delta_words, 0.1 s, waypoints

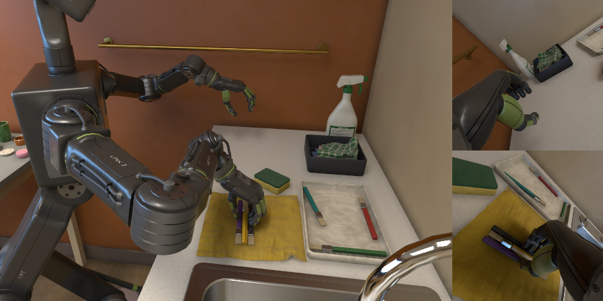R 50 546 696, -5 100 1, 100 5 -4, 20, tips 15 29 125, 21 64 125, 4 64 125, -12 66 122, -28 67 109. L 58 416 1112, 35 94 0, -94 35 1, 41, tips 15 -19 124, 21 -75 125, 4 -75 125, -13 -76 122, -28 -77 109. Base. Camera 1483, 0 46 89, 100 0 0

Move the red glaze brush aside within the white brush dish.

R up 30 open 1t500500500i499499500m500500500r500500500l500500500 L away 1 tipaway 0 open 1t500500500i500500500m500500500r500500500l500500500 B500500500
